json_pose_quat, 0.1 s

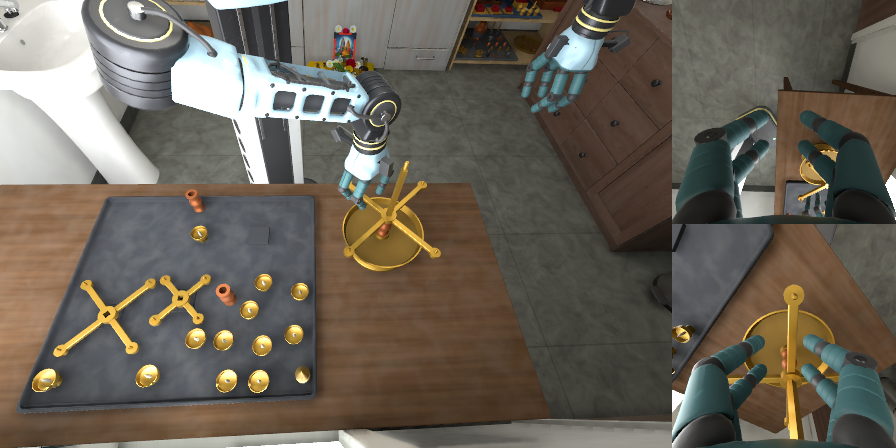R 437 -4 163, 6 4 -100, -22 97 2, 39, tips 18 -28 131, 19 28 131, -19 28 131, -19 -28 131. L 502 380 299, 0 -1 -100, 88 -47 0, 32, tips 19 24 131, 19 -24 131, -19 -24 131, -19 24 131. Base. Camera 730 -297 686, -42 32 -85, 54 84 5
{"right": {"position": [0.437, -0.004, 0.163], "rotation": [0.034, -0.111, 0.993, 0.014], "gripper": 0.039, "thumb": [0.018, -0.028, 0.131], "index": [0.019, 0.028, 0.131], "middle": [-0.019, 0.028, 0.131], "ring": [-0.019, -0.028, 0.131]}, "left": {"position": [0.502, 0.380, 0.299], "rotation": [0.003, 0.857, 0.516, 0.000], "gripper": 0.032, "thumb": [0.019, 0.024, 0.131], "index": [0.019, -0.024, 0.131], "middle": [-0.019, -0.024, 0.131], "ring": [-0.019, 0.024, 0.131]}, "base": [0.000, 0.000, 0.000]}

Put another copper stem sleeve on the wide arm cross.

{"right": {"position": [0.438, -0.060, 0.174], "rotation": [0.051, -0.114, 0.992, 0.016]}, "left": {"rotation": [0.002, 0.857, 0.516, 0.000], "index": [0.019, -0.025, 0.131], "ring": [-0.019, 0.025, 0.131]}}
